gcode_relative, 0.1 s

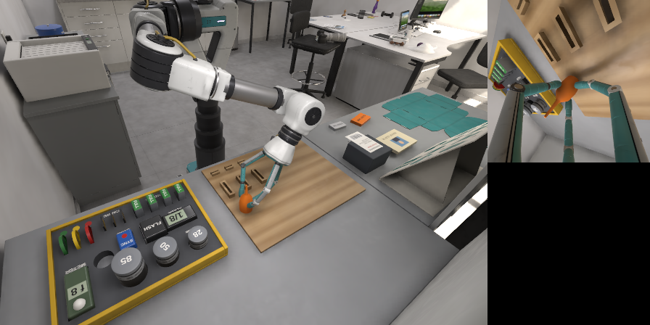R 596 -142 51, 3 -54 -84, 86 44 -25, 35, tips 0 -24 198, 17 11 198, -23 13 199. Base. Camera 979 -419 598, -63 41 -65, 51 86 5

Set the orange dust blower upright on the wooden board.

G91 G1 X0.1 Y0.1 Z-1.5 A-0.2 B0.1 C0.0 S19.4
